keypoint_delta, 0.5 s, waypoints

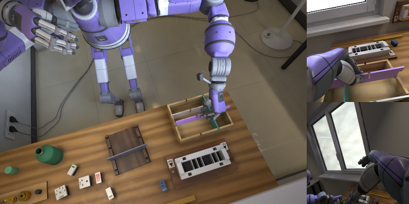R -219 348 371, 85 53 9, 33 -39 -86, 96, tips 15 -12 123, 21 106 124, 4 106 125, -13 107 122. L 186 782 314, -38 92 -12, -45 -7 89, 0, tips 14 -37 125, 24 -50 126, 6 -54 125, -10 -42 59. Base. Camera 896, -4 90 44, 100 4 0

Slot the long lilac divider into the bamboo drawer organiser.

R500500500t500500500 L500513500503500496499499504t502491498i500501499m500503499r500500501
